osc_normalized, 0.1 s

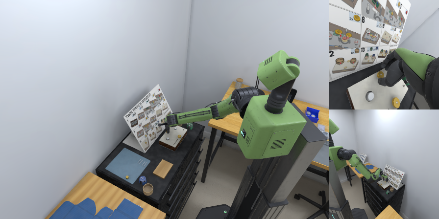R 359 -514 962, -1 -3 -100, -10 -99 4, 33, tips 15 22 124, 24 71 125, 6 71 125, -10 40 66. Base. Camera 614 612 2147, -15 -74 -66, -98 19 2

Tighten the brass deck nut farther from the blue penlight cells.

[0.000, 0.000, 0.000, 0.000, 0.000, 0.000, 0.31, 0.000, 0.000, 0.000, 0.000, 0.000, 0.000, 0.000, 0.000, 0.000, 0.000, 0.000, 0.000, 0.000, 0.000, 0.000]
